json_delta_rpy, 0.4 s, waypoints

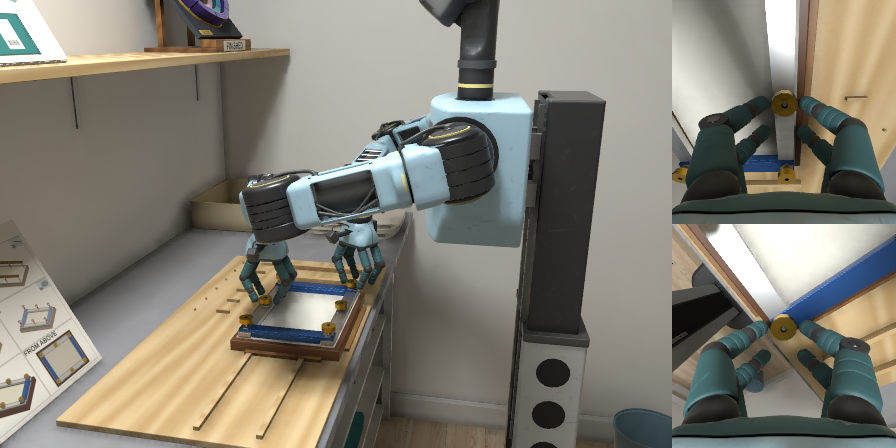R 281 -135 890, 0 0 -100, 84 -55 0, 32, tips 18 -24 131, 19 24 131, -19 23 131, -19 -23 131. L 450 -24 885, 0 0 -100, 100 -4 -1, 31, tips 19 24 131, 19 -24 132, -19 -23 131, -19 24 131. Base. Camera 56 1143 1403, 20 -94 -29, -98 -21 0

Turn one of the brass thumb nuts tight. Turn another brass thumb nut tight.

{"right": {"position": {"x": 15.2, "y": -2.6, "z": 0.6}, "rotation": {"roll": -0.1, "pitch": 0.0, "yaw": 48.6}, "grip": 0.15, "thumb": {"thumb_x": 0.0, "thumb_y": 6.0, "thumb_z": 0.0}, "index": {"index_x": 0.0, "index_y": -10.0, "index_z": 0.0}, "middle": {"middle_x": 0.0, "middle_y": -10.0, "middle_z": 0.0}, "ring": {"ring_x": 0.0, "ring_y": 10.0, "ring_z": 0.0}}, "left": {"position": {"x": 16.6, "y": 8.9, "z": 0.0}, "rotation": {"roll": 0.1, "pitch": -0.1, "yaw": 60.4}, "index": {"index_x": 0.0, "index_y": 0.2, "index_z": 0.0}, "middle": {"middle_x": 0.0, "middle_y": 0.1, "middle_z": 0.1}, "ring": {"ring_x": 0.0, "ring_y": -0.5, "ring_z": 0.8}}, "base": {"forward": 0.0, "left": -0.1, "turn_left": 0.0}}
